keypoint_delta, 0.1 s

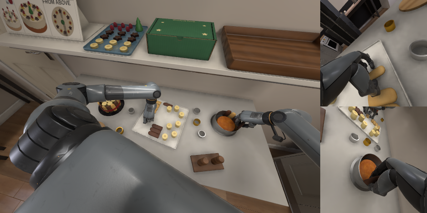R 472 576 263, 21 98 7, -77 12 63, 7, tips 17 33 123, 24 58 124, 6 55 124, -13 40 63. L -74 653 349, 5 99 11, 20 -12 97, 19, tips 17 -22 108, 26 -70 109, 6 -44 74, -13 -41 66. Base. Head 30 56. Camera 659, 0 83 56, 100 0 0

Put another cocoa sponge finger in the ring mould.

R505508498490502508497499502t501502499i500499500m500499500r500500500 L500501500501499504500500496t500500500i500500500m500500500r500500500 B500500500
